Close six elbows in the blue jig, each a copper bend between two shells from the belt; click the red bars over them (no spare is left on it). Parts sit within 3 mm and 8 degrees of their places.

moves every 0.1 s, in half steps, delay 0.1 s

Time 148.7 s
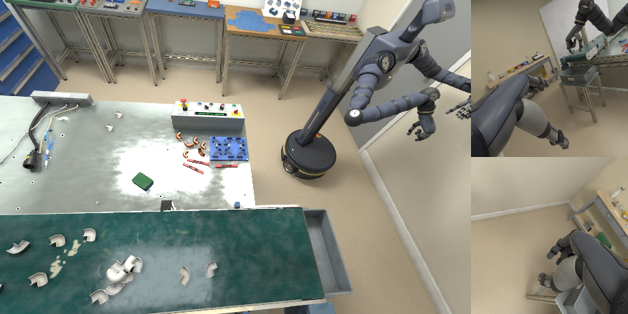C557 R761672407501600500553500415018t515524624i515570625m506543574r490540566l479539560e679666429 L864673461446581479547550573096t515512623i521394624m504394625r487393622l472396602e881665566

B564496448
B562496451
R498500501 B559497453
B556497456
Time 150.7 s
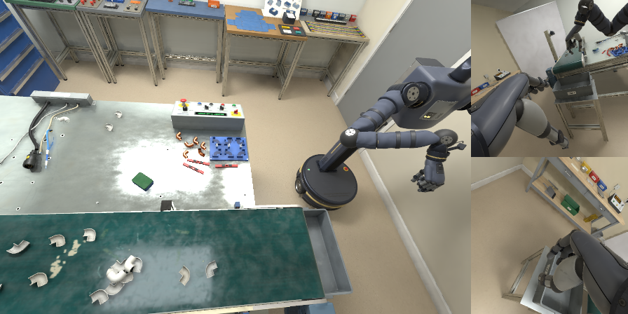C557 R726672338501600500508500400018t515524624i515570625m506543574r490540566l479539560e662666393 L842673340442582506575550543096t515512623i521394624m504394625r487393622l472396602e904664420

B512500498
B518500500
B524500502
B530500503
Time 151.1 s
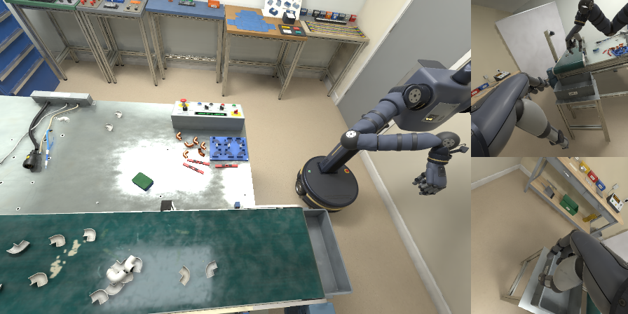C557 R725672333501600500507500400018t515524624i515570625m506543574r490540566l479539560e662666389 L841673333442582506576550542096t515512623i521394624m504394625r487393622l472396602e905664414

B535500504
B540500504
B545500504
B550500503
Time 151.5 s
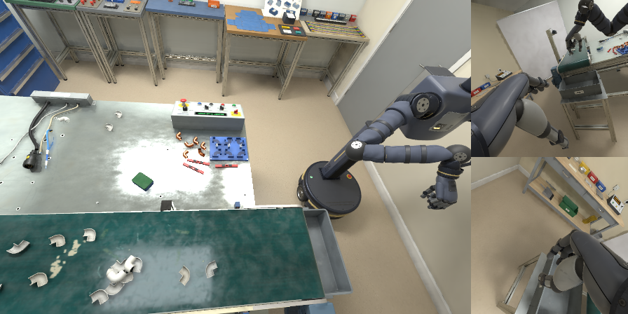C557 R726672316501600500507500400018t515524624i515570625m506543574r490540566l479539560e663666374 L843673317442582506576550542096t515512623i521394624m504394625r487393622l472396602e906664398

B554501503
B557501503
B561501502
B564501501
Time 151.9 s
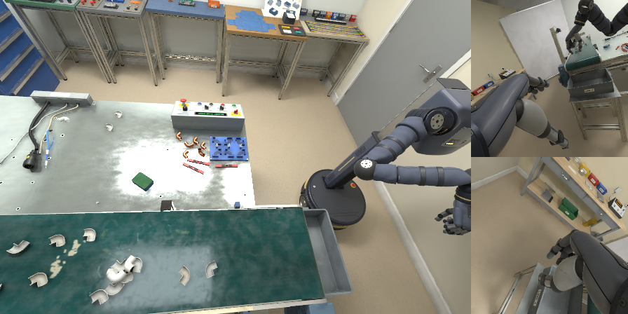C557 R729672291501600500507500400018t515524624i515570625m506543574r490540566l479539560e665666350 L845673293442582506575550543096t515512623i521394624m504394625r487393622l472396602e908664375

B566501500
B568500499
B570500499
B572501500
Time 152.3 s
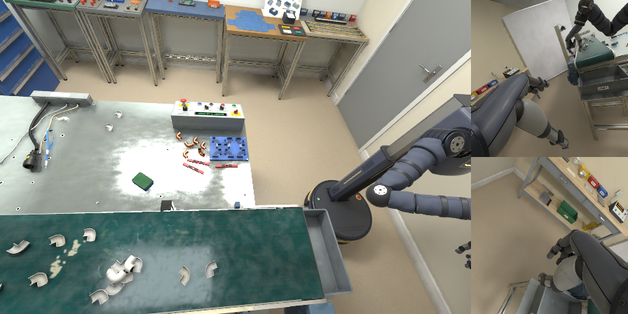C557 R731672262501600500507500400018t515524624i515570625m506543574r490540566l479539560e667666321 L847673263442581506575550543096t515512623i521394624m504394625r487393622l472396602e910664346

B572501501
B572500499
B572500498
B571500499
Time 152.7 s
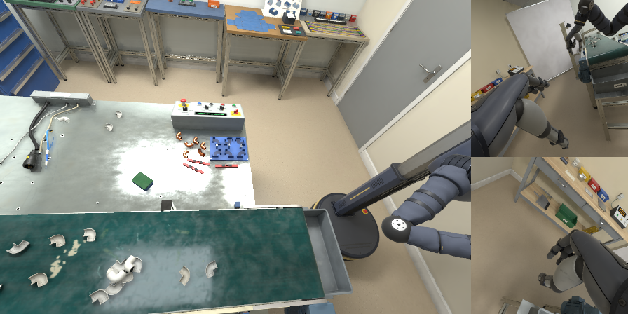C557 R734672229500600500508500400018t515524624i515570625m506543574r490540566l479539560e670666289 L850673231442581506575550543096t515512623i521394624m504394625r487393622l472396602e913664315

B569500500
R501500502 B568500500
B566500500
B563500500
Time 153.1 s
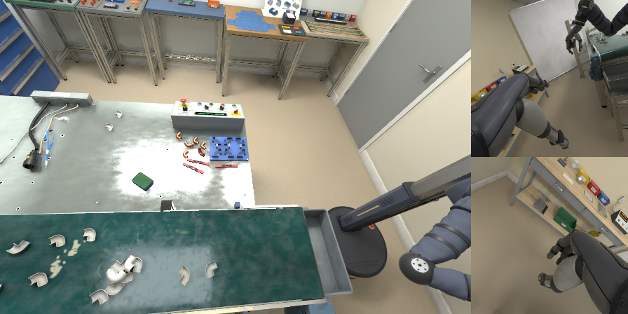C557 R736672199501600500508500400018t515524624i515570625m506543574r490540566l479539560e673666258 L853673200442582506575550543096t515512623i521394624m504394625r487393622l472396602e915664283

B559500500
B556500500
B552500500
B548500500
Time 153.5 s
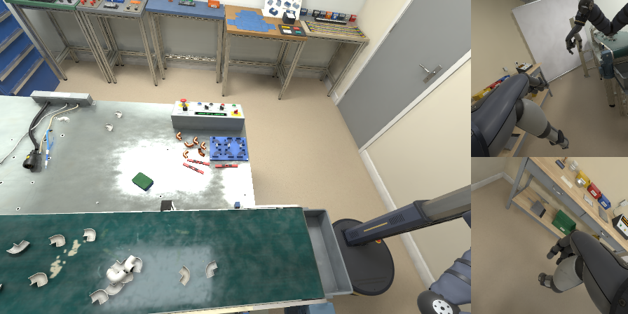C557 R739672173501600500508500400018t515524624i515570625m506543574r490540566l479539560e675666231 L855673174442582506575550543096t515512623i521394624m504394625r487393622l472396602e917664257

B543500500
B539500500
B533500500
B528500500
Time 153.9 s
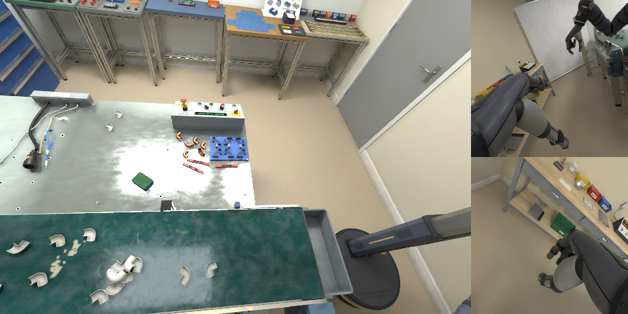C557 R740672154501600500508500400018t515524624i515570625m506543574r490540566l479539560e676666211 L856673156442581506575550543096t515512623i521394624m504394625r487393622l472396602e919664237

B522500500
B516500500
B510500500
B505500499
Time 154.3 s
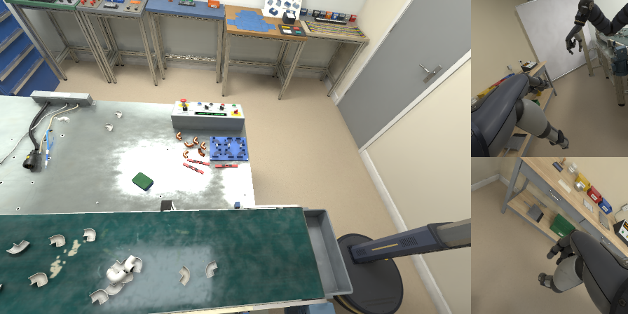C557 R741672145501600500508500400018t515524624i515570625m506543574r490540566l479539560e677666201 L857673147442581506575550543096t515512623i521394624m504394625r487393622l472396602e920664227

B503500497
B506500493
B512500487
B517500482
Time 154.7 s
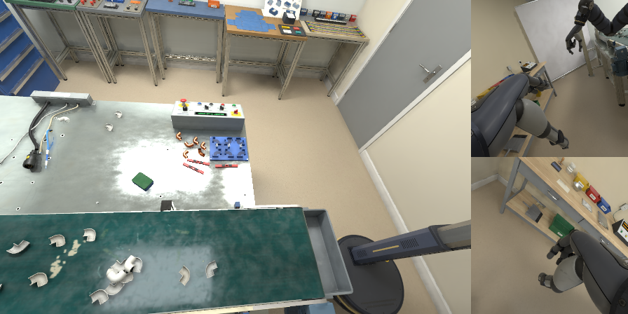C557 R739671144501600500506500400018t515524624i515570625m506543574r490540566l479539560e677666200 L856673144442581506576550542096t515512623i521394624m504394625r487393622l472396602e920664224

B522500476
L499502496 B528499471
R498500501 L497500499 B533499466
B537499463
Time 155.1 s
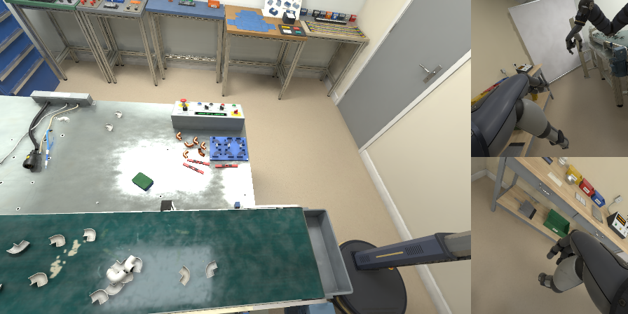C557 R730672138500600500498500400018t515524624i515570625m506543574r490540566l479539560e673666199 L846673128443581511579550535096t515512623i521394624m504394625r487393622l472396602e917664205

B541498458
B546498452
B550498449
L497500497 B554497445
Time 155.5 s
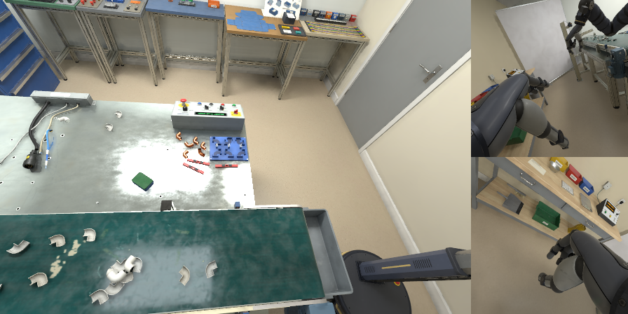C557 R713672128500600500485500401018t515524624i515570625m506543574r490540566l479539560e665666197 L827673103445581519583550525096t515512623i521394624m504394625r487393622l472396602e908665171

R497500499 B558497440
R496502500 B561497439
B563496436
R498500501 L498500501 B565496432
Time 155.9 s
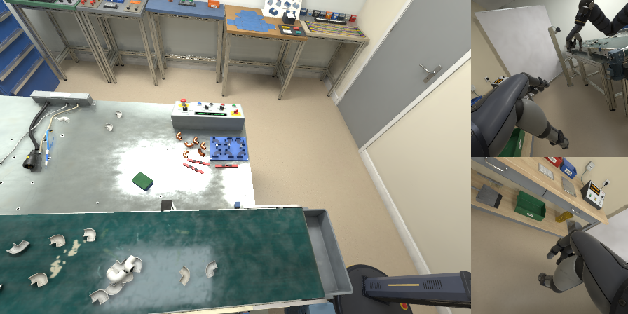C557 R688672119500600500467500406018t515524624i515570625m506543574r490540566l479539560e654666195 L795673073450581529586550509096t515512623i521394624m504394625r487393622l472396602e888665126

B568495431
L496500501 B570495429
B571495428
B572495428
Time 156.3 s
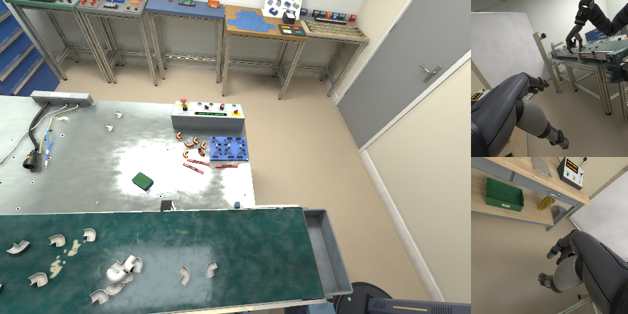C557 R658672115500600500447500415018t515524624i515570625m506543574r490540566l479539560e641666197 L752673046457581539586550489096t515512623i521394624m504394625r487393622l472396602e854665078

B572495426
B572495426
B572494426
B572495427
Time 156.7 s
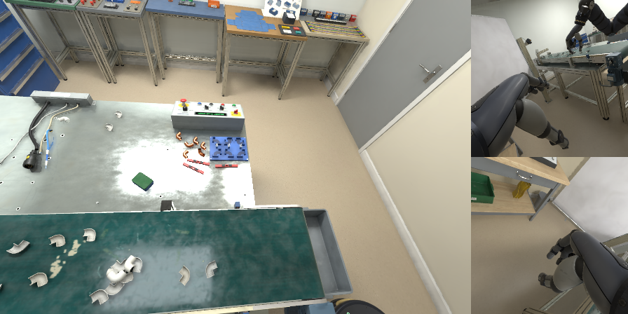C557 R625672118500600500429500430018t515524624i515570625m506543574r490540566l479539560e628666201 L701673029468581548581550470096t515512623i521394624m504394625r487393622l472396602e808665037

B571495430
B569495430
B567495431
B565495435
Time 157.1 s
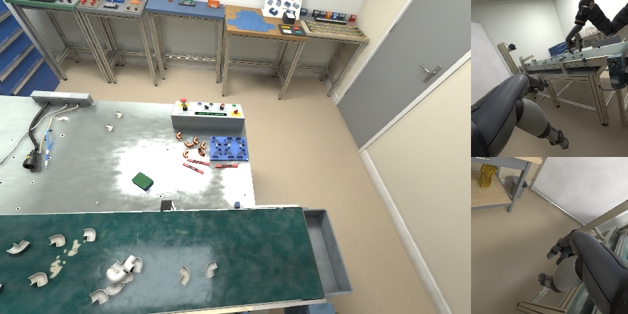C557 R595672127500600500415500448018t515524624i515570625m506543574r490540566l479539560e617666209 L648673024479581554572550452096t515512623i521394624m504394625r487393622l472396602e754665007

B563496437
B560496440
B557496443
L503498501 B553496446
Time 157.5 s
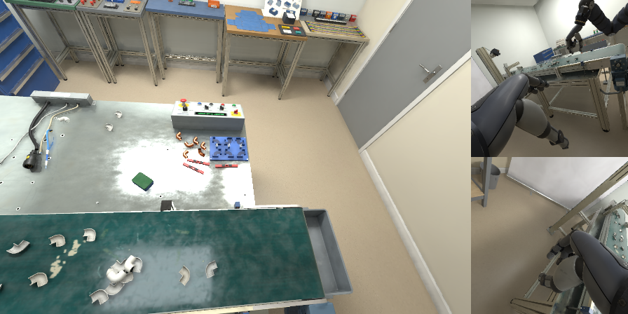C557 R570672142500600500406500466018t515524624i515570625m506543574r490540566l479539560e608666217 L603673030491581557561550439096t515512623i521394624m504394625r487393622l472396602e702665000

B549497452
B545497457
L504498500 B541498461
B536498466
